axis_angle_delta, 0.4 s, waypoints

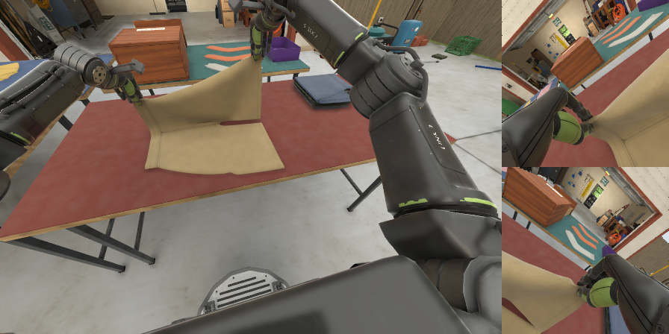R 729 -192 1053, 26 0 -96, 96 1 26, 0, tips 17 40 125, 22 53 127, 4 48 125, -12 47 122, -27 49 109. L 736 230 944, 27 0 -96, -96 -1 -27, 2, tips 15 -36 124, 22 -52 126, 9 -53 126, -12 -47 122, -28 -49 109. Base. Head -14 50. Camera 98 -18 1244, 62 -16 -77, -24 -97 0

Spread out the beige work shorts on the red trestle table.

right position: 0.2 0.0 0.0; rotation: 0.13 -0.81 -0.58 0.1; thumb: 0.5 4.3 -2.7; index: -0.5 -3.0 -1.5; middle: 0.2 -1.2 -0.7; ring: 0.0 0.0 0.0; little: -0.1 0.0 0.0
left position: 0.1 0.1 0.0; rotation: 0.99 -0.11 0.00 0.1; gripper: 0.0; thumb: 0.6 -4.4 -2.6; index: -0.4 2.8 -1.4; middle: -0.4 1.3 -0.7; ring: 0.0 0.0 0.0; little: 0.1 -0.1 0.0
base: -0.1 0.0 -0.1
